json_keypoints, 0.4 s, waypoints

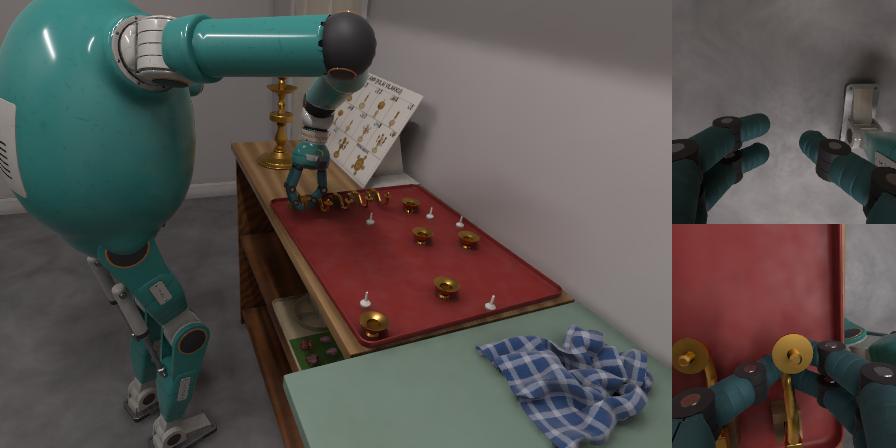R 274 -329 867, -19 -6 -98, -91 38 15, 3, tips 0 -8 145, 12 12 146, -12 11 146. L 130 330 427, 1 0 -100, 0 -100 0, 20, tips 0 19 146, 12 -18 147, -12 -18 147. Base. Camera -337 -1010 1314, 64 60 -48, 71 -70 8
{"right": {"points": [296.2, -321.7, 984.8, 284.3, -333.4, 865.5, 263.7, -324.9, 868.8], "thumb": [0.0, -8.2, 145.2], "index": [11.5, 11.5, 146.0], "middle": [-11.5, 11.5, 146.2]}, "left": {"points": [129.0, 329.4, 547.0, 130.4, 309.8, 426.9, 130.4, 349.7, 427.1], "thumb": [0.0, 19.3, 145.5], "index": [11.5, -17.7, 146.8], "middle": [-11.5, -17.7, 146.8]}, "base": [0.0, 0.0, 0.000]}

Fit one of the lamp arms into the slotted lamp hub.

{"right": {"points": [296.0, -321.0, 993.3, 282.8, -332.2, 874.1, 264.6, -324.6, 877.1], "thumb": [0.0, 7.5, 137.0], "index": [11.5, 0.3, 141.0], "middle": [-11.5, 0.2, 140.8]}, "left": {"points": [128.9, 329.3, 547.0, 130.3, 309.6, 426.9, 130.3, 349.9, 427.0], "thumb": [0.0, 19.3, 145.2], "index": [11.5, -17.9, 146.8], "middle": [-11.5, -17.9, 146.8]}, "base": [-0.1, 0.1, 0.000]}
